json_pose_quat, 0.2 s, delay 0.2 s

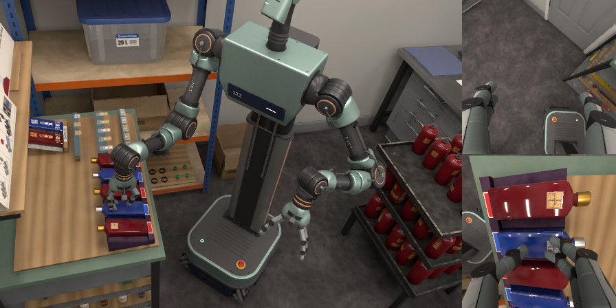R 553 -254 112, 8 -7 -99, 74 -67 11, 29, tips 0 -25 145, 12 25 151, -12 16 149. L 422 310 212, 43 0 -90, 0 -100 0, 126, tips 0 75 145, 12 -74 147, -12 -74 147. Base. Camera 1209 422 1331, -65 -29 -71, -52 85 13
{"right": {"position": [0.553, -0.254, 0.112], "rotation": [0.049, 0.913, 0.404, 0.022], "gripper": 0.029, "thumb": [0.000, -0.025, 0.145], "index": [0.012, 0.025, 0.151], "middle": [-0.012, 0.016, 0.149]}, "left": {"position": [0.422, 0.310, 0.212], "rotation": [0.001, 0.975, 0.002, 0.222], "gripper": 0.126, "thumb": [0.000, 0.075, 0.145], "index": [0.012, -0.074, 0.147], "middle": [-0.012, -0.074, 0.147]}, "base": [0.000, 0.000, 0.000]}

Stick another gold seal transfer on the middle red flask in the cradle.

{"right": {"position": [0.550, -0.252, 0.125], "rotation": [0.050, 0.913, 0.404, 0.022], "gripper": 0.027, "index": [0.012, 0.023, 0.151], "middle": [-0.012, 0.015, 0.149]}, "left": {"position": [0.421, 0.311, 0.212]}}
